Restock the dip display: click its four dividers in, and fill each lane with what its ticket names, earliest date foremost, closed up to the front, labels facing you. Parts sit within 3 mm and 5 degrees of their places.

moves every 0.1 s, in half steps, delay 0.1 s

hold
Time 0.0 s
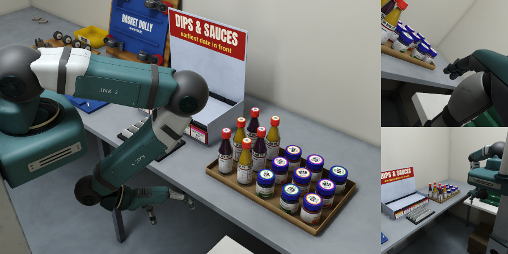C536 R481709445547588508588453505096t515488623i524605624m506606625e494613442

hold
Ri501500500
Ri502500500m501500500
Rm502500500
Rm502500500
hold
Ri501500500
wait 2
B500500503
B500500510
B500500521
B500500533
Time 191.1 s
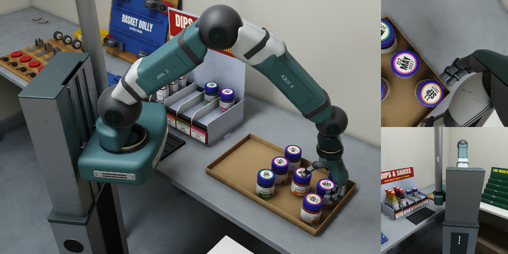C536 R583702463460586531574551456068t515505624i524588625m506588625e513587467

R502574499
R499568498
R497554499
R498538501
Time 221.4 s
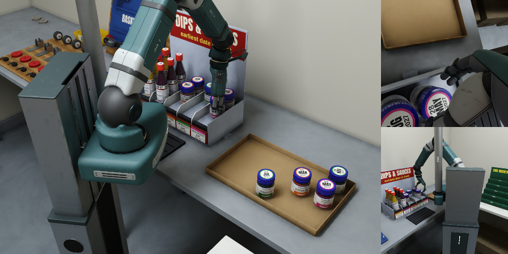C536 R520700575499589545481544412071t515504624i523590626m507590625e484581525

R500460496
R499448494
R515450479503494501500
R546468456508482505500
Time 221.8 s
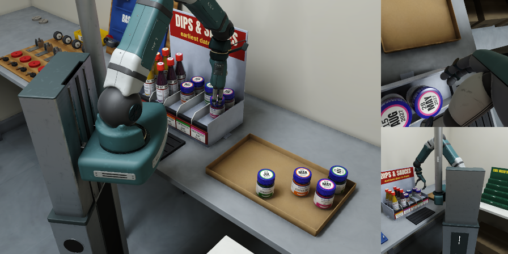C536 R520690574498589545482544412071t515504624i523590626m507590625e481577521

R575488435510470505500
R590498422513462506500
R593502418515458505500
R595504417514456503500
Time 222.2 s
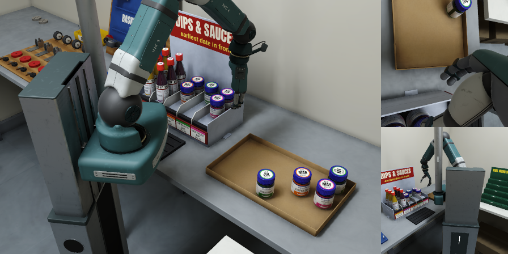C536 R535688560483585550500551414071t515504624i523590626m507590625e486574512

R596506419513454502500
R597508420514454501500
R597508420513452499500
R597508420511450498500
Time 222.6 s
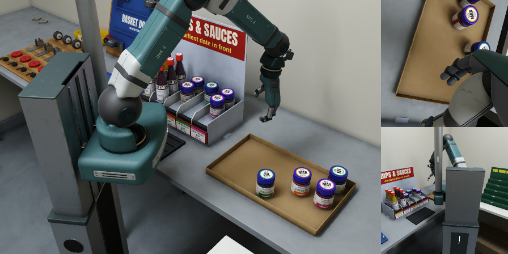C536 R555689542465579549527559424071t515504624i523590626m507590625e497577504

R595510421511448498500
R595512421510446497500
R597512420509444495500
R598512422509442495500
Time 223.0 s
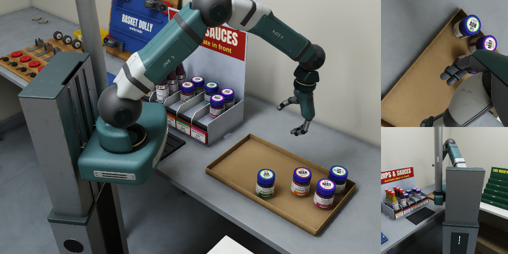C536 R575690524448577538554564445071t515504624i523590626m507590625e509585496

R596516423508438493500
R594520424506436494500
R591522426505438492500
R586528429503438493500
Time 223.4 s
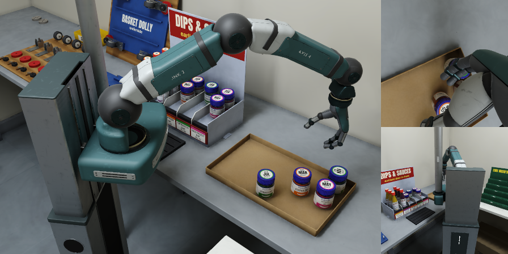C536 R596694506438577515574564478071t515504624i523590626m507590625e522600489

R571534440503444493500
R551542457501452495500
R529536475500466496500
R513518490501484497500
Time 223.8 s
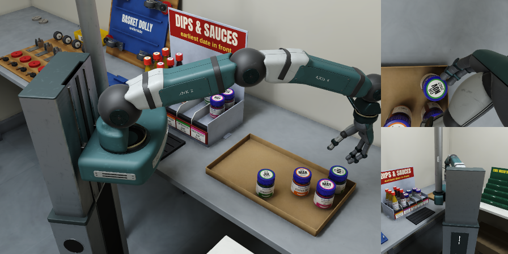C536 R609701494439579493579561509071t515504624i523590626m507590625e531621484

R503504498
hold
R500500500500500500500
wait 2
R500532500t500497500i500503500m500504500
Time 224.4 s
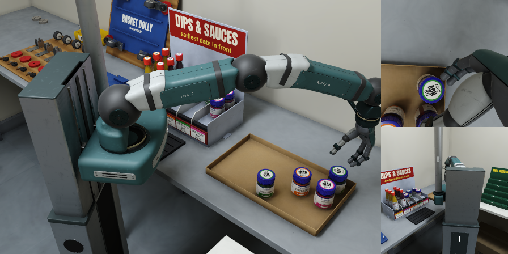C536 R610703493440580490579560513071t515504624i523590626m507590625e532625484

R501564502
R501578502
R500572500
R500556500
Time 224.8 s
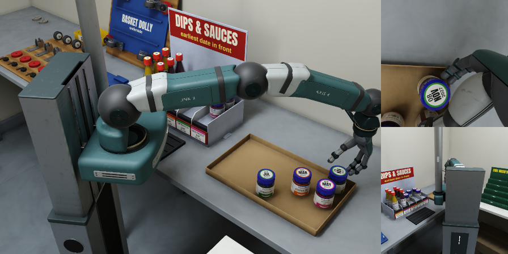C536 R610714494440580490579561513077t515501624i523593626m507593625e534631484

R500540500
R500522500
hold
hold
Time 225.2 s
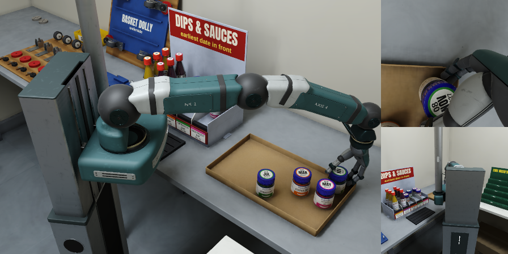C536 R610723494440580490579560513077t515501624i523593626m507593625e534638484

R500500500
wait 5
Rt500505500i500496500m500495500
hold
Rt500505500m500495500
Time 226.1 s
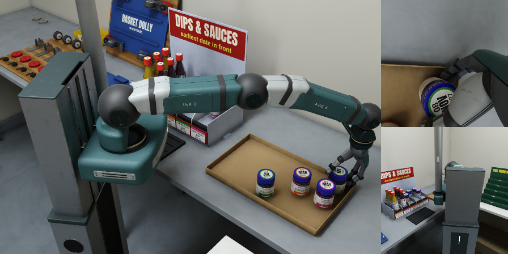C536 R610723494440580490579560513073t515503624i523590626m507591625e534638484

Rt499500500i500496500m500495500
Rm499500500
Rt500502500i500501500m499500500
Rt501510500i500499500m500497499
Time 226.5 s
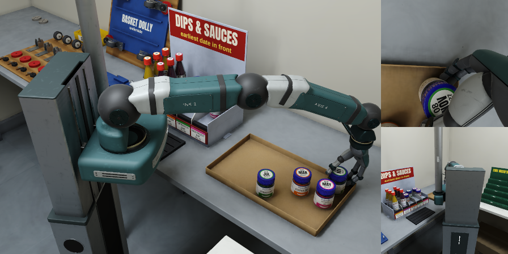C536 R610723494441580490579560513070t515503624i524588626m506589625e534638484

Rt501518500i500495500m500493499
Rt501520499i500492500m500491499
R500502500i499492500m500490499
Rt501519499i499490500m500488499
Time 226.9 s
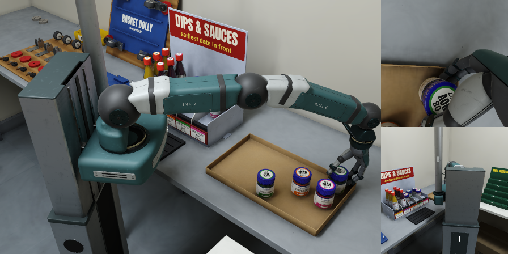C536 R610723494441580490579560513065t515508624i524588626m506588625e534638484

R500502500
R503496501i499491500
R504490500
R505482501
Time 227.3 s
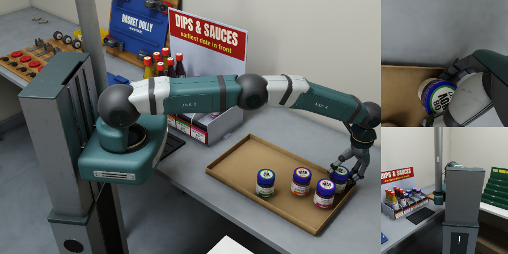C536 R611722494441580490579560513062t515510625i524586626m506587625e534638484

R508474502t501517498i499490499m500488498
R507456503500508500500t501516498i499489499m500488498
R498436504499522503500t500515497i500489498m500487498
R482414513499536503500i500489499
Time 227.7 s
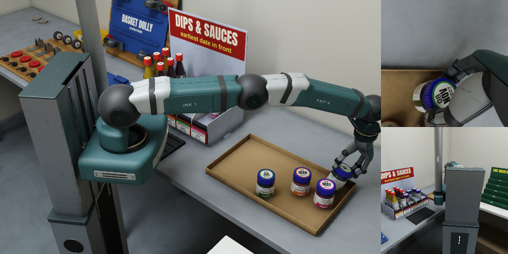C536 R612715494440580493579560509048t516518624i523581625m506581625e534639484

R460404527499550505500t500515497
R440408544499556505500
R427424556498558504500i499492499
R417438564496556505500
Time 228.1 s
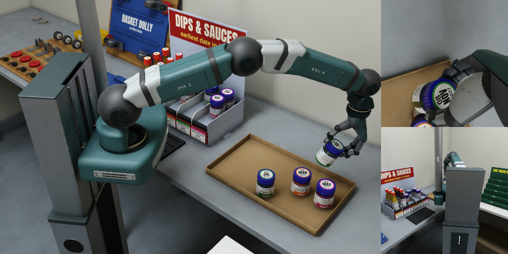C536 R603696502439578515575562480047t515517624i524579625m506580625e529614486

R412446567496552505500
R410454571494550506500
R408462572494550506500
R407468575493548504500
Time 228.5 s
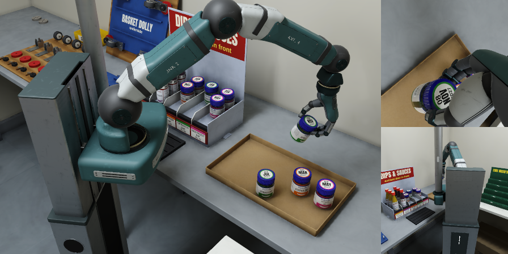C536 R584685518447577535559564451047t515517624i524579625m506580625e515591492

R406472576493546504500
R404476577491544505500
R404478577490542503500
R404482577490538503500
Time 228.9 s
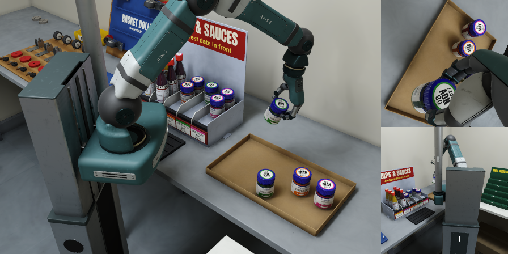C536 R564680535459578547537561430047t515517624i524579625m506580625e501578497

R404484577489536502500
R405486579488536500500
R405488579488534500500
R405490579489532497500
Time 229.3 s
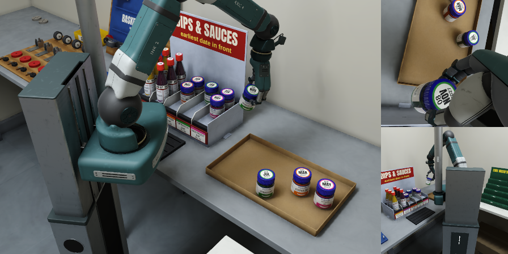C536 R544677552473582551516556418047t515517624i524579625m506580625e489572503

R405492579489532497500
R405494579488532496500
R406496580488530496500
R406500580487530494500
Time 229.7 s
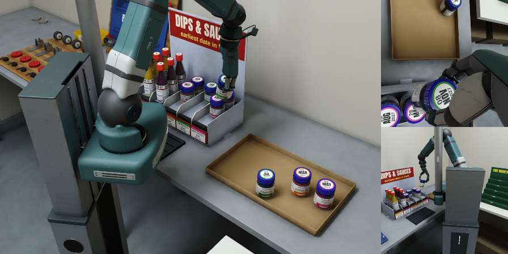C536 R523676569488587548496548413047t515517624i524579625m506580625e479570510

R406504580489530493500
R419518570490526492500
R441538552491520494500
R468552531495512496500
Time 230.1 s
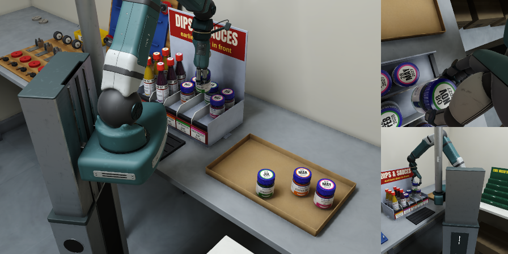C536 R504679584502591542480542411047t515517624i524579625m506580625e471572519

R491556512
R501542502
R503518498
hold
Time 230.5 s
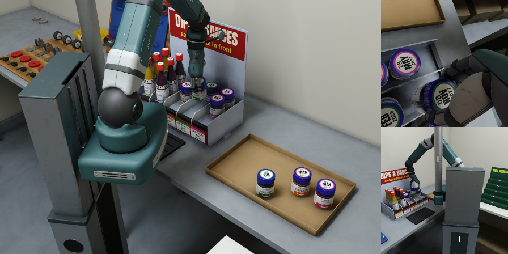C536 R502689587505591540477540411047t515517624i524579625m506580625e472577526

hold
hold
R504516500
R508532502503496501500
R512538504
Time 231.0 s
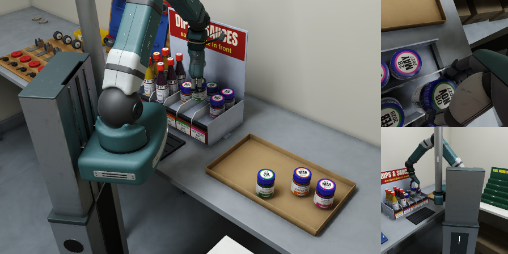C536 R502690587505591541478541411047t515517624i524579625m506580625e472578527

R511534503503496501500
R507532503
R504528502500500500500
R503522501
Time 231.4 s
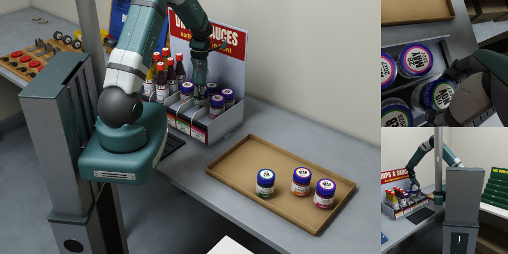C536 R504698588503591542480542411047t515517624i524579625m506580625e475581530

R503516501
R500510500
R500506500
hold
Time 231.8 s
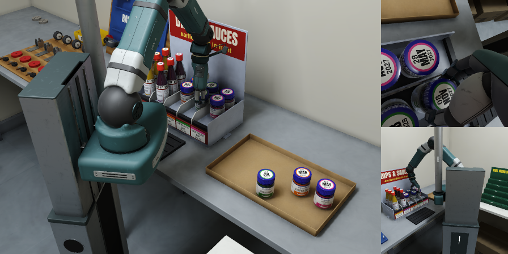C536 R505702588503591542480542411047t515517624i524579625m506580625e476584533

hold
R500500500t501513498i499494499m500492498
Rt500504500i500498500m500497500
Rt500499500i500501500m500501500
Rt500497500i500503500m500504500
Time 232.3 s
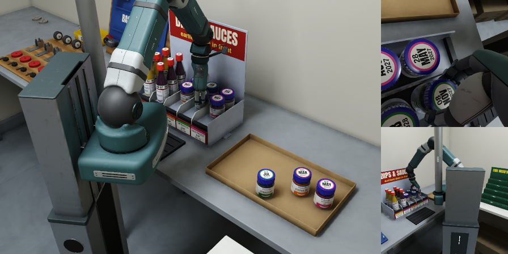C536 R505702588503591542480542411049t515516624i524579625m506580625e476584533

Rt500496500i500505500m500506500
Rt500489500i500511500m500510500
Rt500489500i500508500m500506500
Rt500493500i500504500
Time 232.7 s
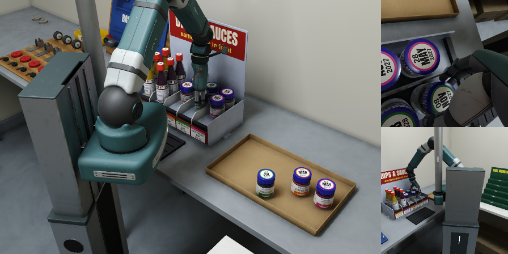C536 R505702588503591542480542411065t515508624i524588625m506588625e476584533

hold
R500498500t500501500
R500494500
R500488500
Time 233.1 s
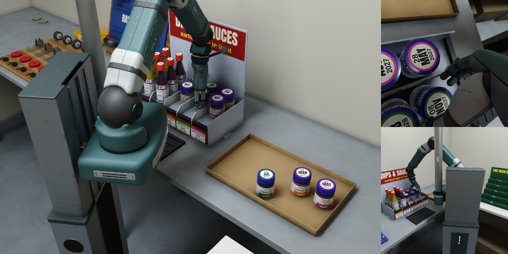C536 R505702588503591542480542411071t515504624i524589625m506589625e476584533

R500484500
R500474500
R499466498
R500452496
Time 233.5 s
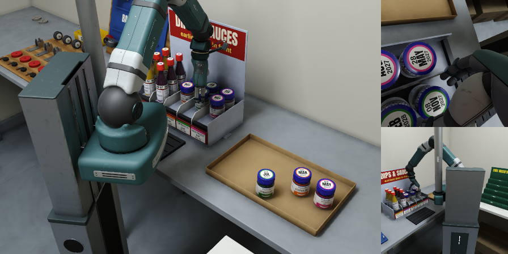C536 R505698588503591542480542411070t515504624i524589625m506589625e475582531

R502446487
R517458459504492502500
R535478427508482505500
R550494402510478505500
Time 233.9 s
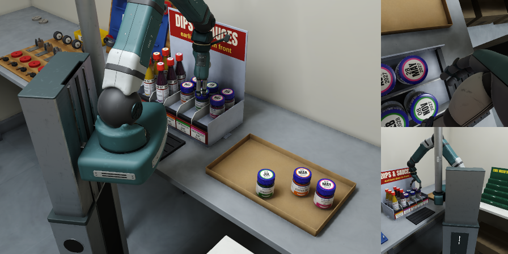C536 R507688582501590544483543412070t515504624i524589625m506589625e474576525

R556502391510476505500
R555504390512476504500
R554504388511478503500
R554506388510480501500
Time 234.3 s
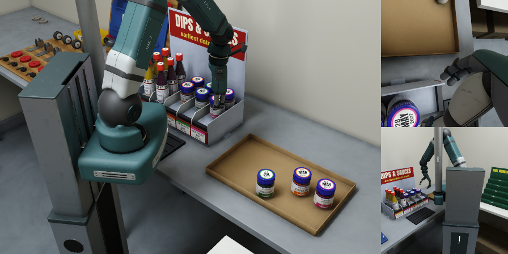C536 R519688559489586551497551414070t515504624i524589625m506589625e477569510

R554508388510482501500
R555510390509482499500
R554510392510482497500
R554512392509482495500
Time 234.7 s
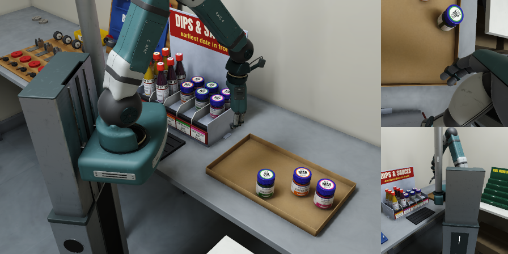C536 R531690535482582555509557418070t515504624i524589625m506589625e481567498

R555514390507482496500
R556516391507482496500
R557520393506480494500
R553526398505480492500
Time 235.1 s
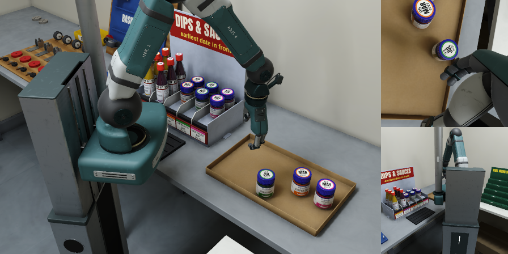C536 R542693511477580556522560423070t515504624i524589625m506589625e487567488

R551532406503480493500
R541540426501478495500
R530542449501480495500
R515528475500488496500
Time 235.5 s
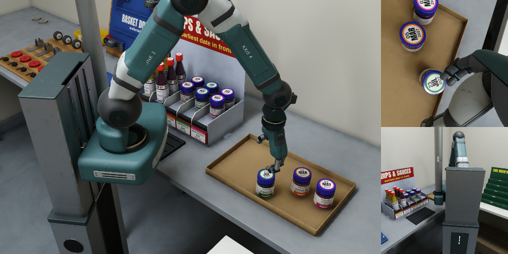C536 R552700492471579553536561429070t515504624i524589625m506589625e496571481

hold
R500502500
hold
R501506502t500496500i500504500m500504500
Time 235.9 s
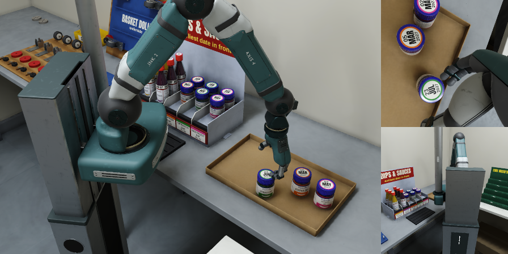C536 R553703490470580552539560430070t515504624i524589625m506589625e499574479

R501532502
R500562500500502500500
R502576499
R502574499
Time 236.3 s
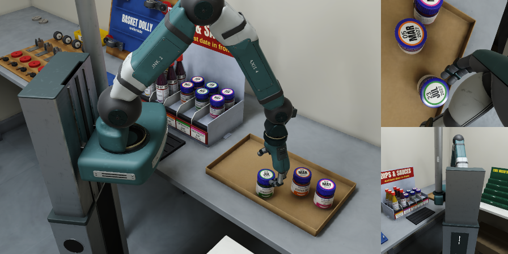C536 R553711490471580553539560430077t515501624i524593625m506593625e504577479

R500558500
R498540501
R498522501
hold
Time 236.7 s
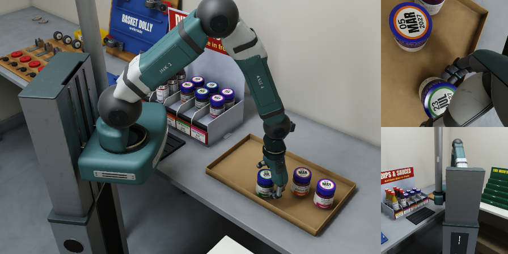C536 R553723490471580553538560430078t515500624i524593625m506593625e512585480

hold
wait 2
Rt500505500i500495500m500495500
hold
Rt500505500i500495500m500495500
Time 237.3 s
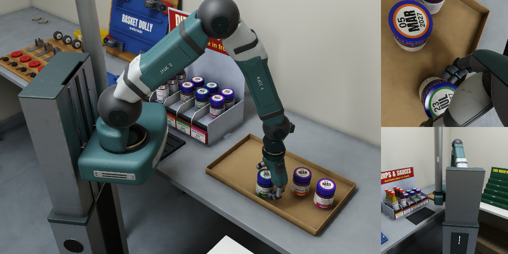C536 R553723491471580553539560430076t515501624i524592625m506592625e512586480

Rt500499500i500495500m500495500
Rt500503500i500499500m500499500
Rt501511500i500497500m500497499
Rt501519499i499494500m500494499
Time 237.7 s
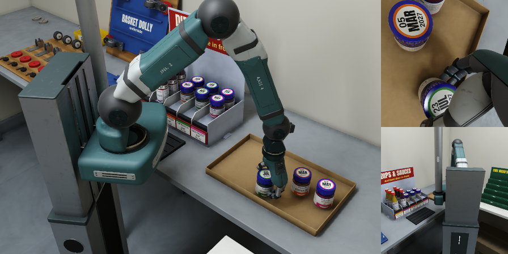C536 R553723491471580553539560430069t515503624i524587625m506588626e512586480

Rt501520499i499492500m500492499
Rt501520499i499489500m500489499
R502500499
R501498497
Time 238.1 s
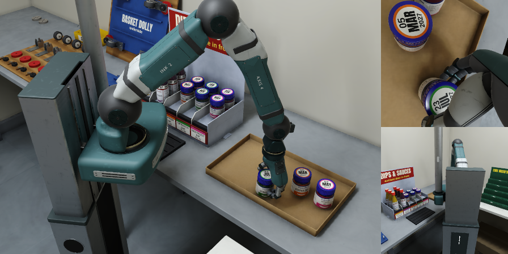C536 R553723490471580553539560430065t515508624i524587625m506587625e512585480

R501492495500502500500
R503484493
R505476492500502500500t500518498i499489499m500489498
R503468493500504500500t500517498i499488499m500489498
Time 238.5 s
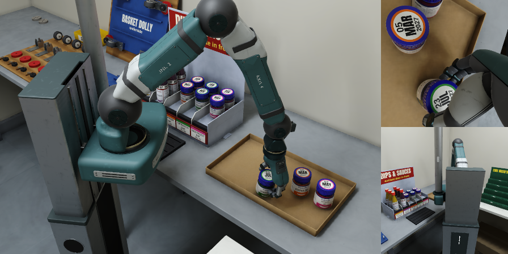C536 R553721489472580553538560430057t516512624i524585626m506585625e511584479

R497446499499512503500t500515498i499488499m500488499
R490426511500522504500t501514498i499488499m500488499
R472414535499528505500t501515497
R453414561499530505500
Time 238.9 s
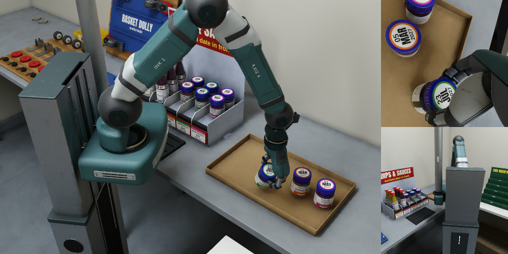C536 R553710490475580555531560427047t515517624i524579625m506579625e504577479

R439428581497528507500t501516497
R434442592495524508500
R432456595495520508500
R430464596492518507500
